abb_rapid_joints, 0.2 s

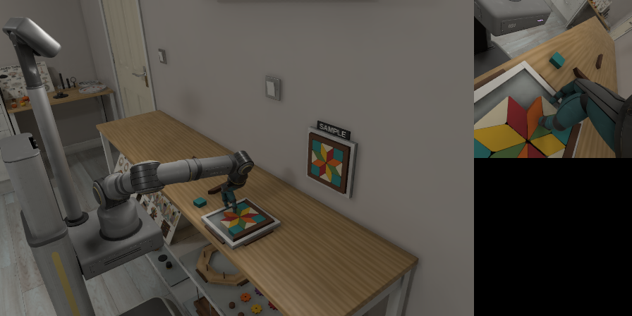R joints 83 60 77 90 -35 80 -94, 411 -191 34, -2 -22 -97, 0 97 -22, 19, tips 13 17 105, 13 61 105, 5 36 62. Torso joints 439. Base. Camera -152 -1101 764, 50 75 -44, 82 -57 -5
MoveAbsJ [83.3,59.9,76.8,90.2,-34.8,80.3,-94.0], vmax, fine, tool0;
g_MoveTo 18.9;
Set_thumb [13.0,17.3,104.8];
Set_index [13.0,61.3,105.3];
Set_middle [5.4,36.4,61.8];
Set_torso [439.2];
Set_base [0.0,0.0,0.0];

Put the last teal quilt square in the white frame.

MoveAbsJ [83.2,59.1,77.5,90.0,-34.1,81.0,-93.6], vmax, fine, tool0;
g_MoveTo 36.6;
Set_thumb [13.0,4.3,104.8];
Set_index [13.0,74.3,105.3];
Set_base [0.0,0.2,0.0];
